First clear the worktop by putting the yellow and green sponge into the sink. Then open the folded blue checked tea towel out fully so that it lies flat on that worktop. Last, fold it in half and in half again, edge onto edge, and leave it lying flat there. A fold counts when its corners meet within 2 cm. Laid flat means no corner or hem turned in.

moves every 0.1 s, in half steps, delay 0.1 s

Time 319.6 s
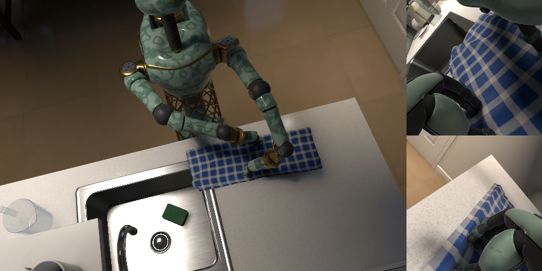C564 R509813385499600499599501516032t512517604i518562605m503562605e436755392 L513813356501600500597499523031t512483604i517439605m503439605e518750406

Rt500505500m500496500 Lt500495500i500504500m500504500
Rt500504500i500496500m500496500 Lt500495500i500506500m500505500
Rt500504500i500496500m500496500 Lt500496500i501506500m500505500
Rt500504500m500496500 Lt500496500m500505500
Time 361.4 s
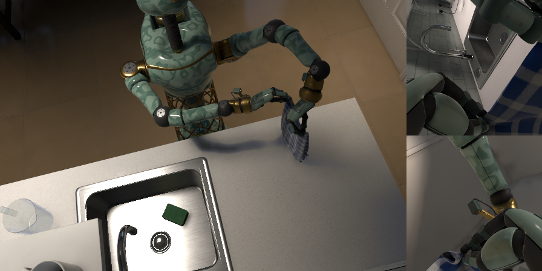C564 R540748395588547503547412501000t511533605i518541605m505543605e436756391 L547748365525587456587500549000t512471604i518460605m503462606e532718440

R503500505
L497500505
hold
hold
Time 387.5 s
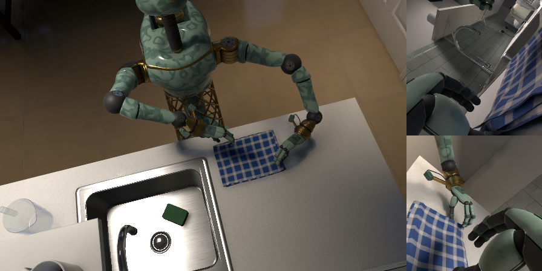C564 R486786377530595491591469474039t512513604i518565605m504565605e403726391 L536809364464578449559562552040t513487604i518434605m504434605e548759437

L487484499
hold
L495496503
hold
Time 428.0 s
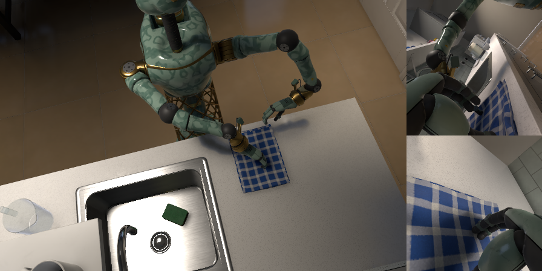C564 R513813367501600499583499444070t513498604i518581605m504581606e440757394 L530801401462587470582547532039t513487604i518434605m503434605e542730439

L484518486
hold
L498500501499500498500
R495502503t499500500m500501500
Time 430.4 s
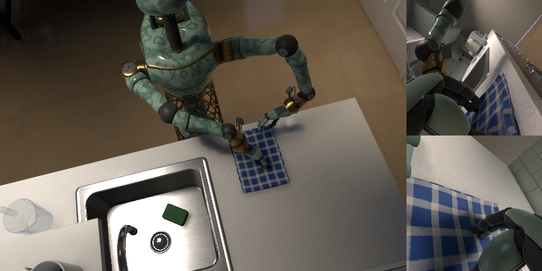C564 R513813367501600499583499444070t513498604i518581605m504581605e440757394 L526805397463588470583546533041t514488605i518434605m503434605e541732437

hold
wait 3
L499500502
L499502502
hold
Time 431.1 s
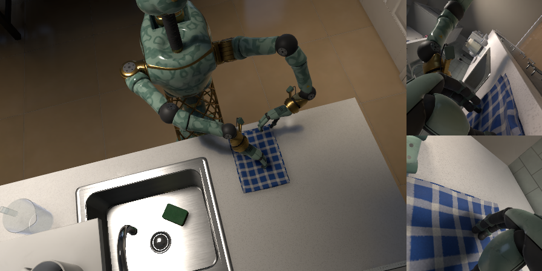C564 R513813367501600499583499445070t513498604i518581605m503580605e440757394 L527804397463588470583546533040t513488605i518434605m503434605e541732437

hold
R495492503 L503476503505490497500
R493480504m500501501 L509452504509480495500
R487456506 L516446504511478495500
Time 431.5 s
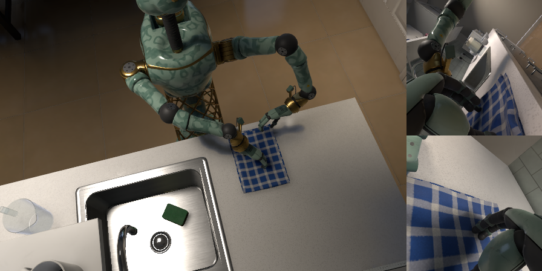C564 R513813367501600499583499445070t513498604i518581605m503581605e440757394 L527803397465589471582544536040t513488605i518434605m503434605e540730437

R480432510 L521450503511476495500
R459428511498502499500m500499499 L533456500511476495500
R436436509497504497500 L548460495511476495500
R415448506497508495500 L556464491511476495500e498498499
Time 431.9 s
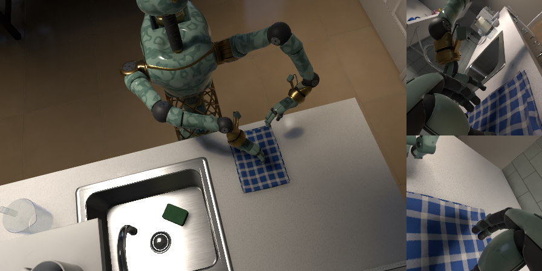C564 R509800368501600498583498444070t513498604i518581605m503581606e434747391 L534792397473593473575537554040t513488605i518434605m503434605e534720440

R403458507497510495500 L557468489513476494500e501502496
R397462509497510495500 L557470489513476494500
R397462509497510495500 L558470491511476493500
R397462509497510497500 L556468491511476493500
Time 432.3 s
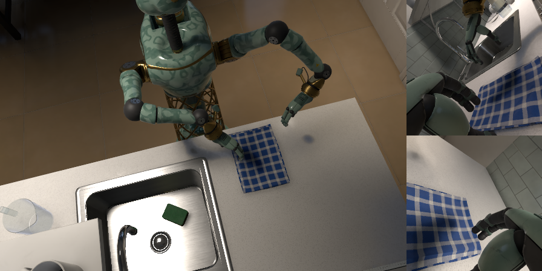C564 R489790369506600495579492439070t513498604i518581605m503580605e413734388 L547784395481596478565529570040t513488605i518434605m503434605e533719440

R396464507497510497500 L554470492511476493500
R396464507497510495500 L532482496505486497500
R405466507497510497500
R439480506498506499500 L497500503499498498500
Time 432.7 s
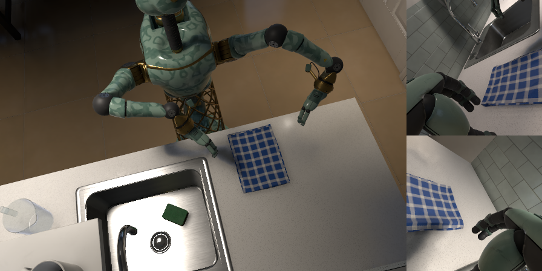C564 R467781370510599491574487434070t513498604i518581605m503580605e390728392 L559778393488598483554521581040t513488605i518434605m503434605e533720438

hold
R498500501 L500502500500500500500
hold
hold
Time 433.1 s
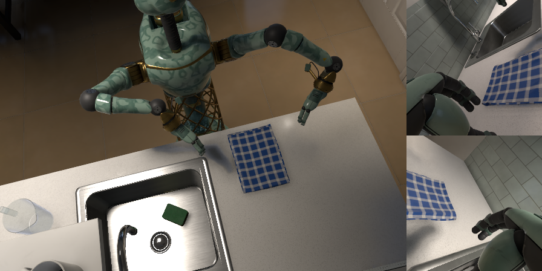C564 R460778371511599490572485432070t513498604i518581605m503580605e383727395 L559779393488598482554521582040t513488605i518434605m503434605e533721437

L495498503
hold
hold
hold
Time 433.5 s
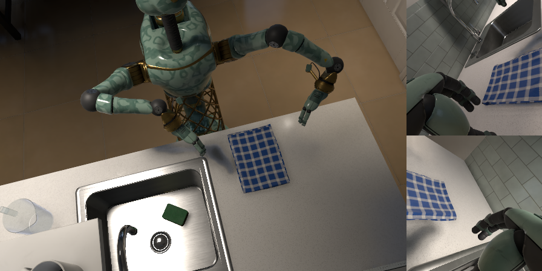C564 R460778370510599490572486432070t513498604i518581605m503580605e383727395 L559779393488598482554521582040t513488605i518434605m503434605e533720438

hold
hold
hold
hold
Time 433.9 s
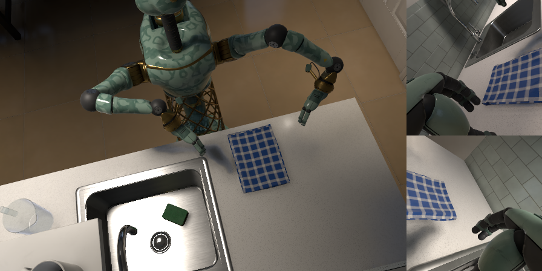C564 R460778370510599490572486432070t513498604i518581605m503580605e383727395 L559779393488598482554521582040t513488605i518434605m503434605e533720438

hold
hold
hold
hold
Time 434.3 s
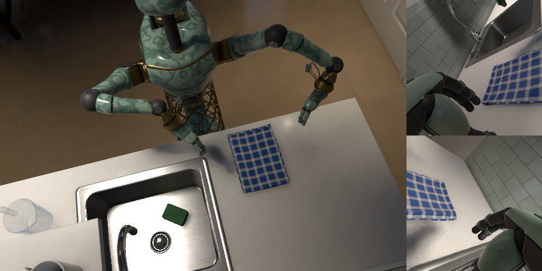C564 R460778370510599490572486432070t513498604i518581605m503580605e383727395 L559779393488598482554521582040t513488605i518434605m503434605e533720438

hold
hold
hold
hold
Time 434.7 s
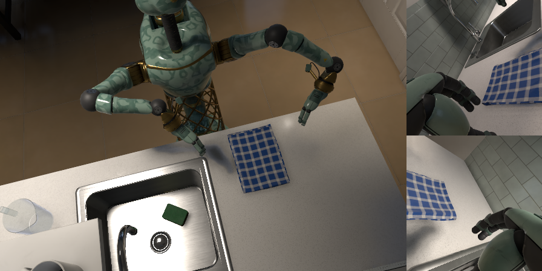C564 R460778370510599490572486432070t513498604i518581605m503580605e383727395 L559779393488598482554521582040t513488605i518434605m503434605e533720438

done
